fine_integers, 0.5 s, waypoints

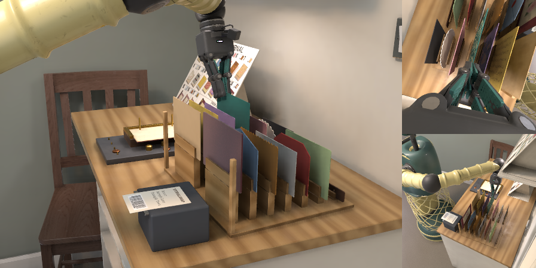R 756 111 202, 9 -31 -95, -97 -25 -1, 1. Base. Camera 505 -993 463, 17 93 -31, 98 -18 0
75648,11149,20219,23102,-17865,3912,82,0,0,0

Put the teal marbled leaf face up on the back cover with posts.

71546,14267,23915,27724,-15826,2048,0,12,1,1
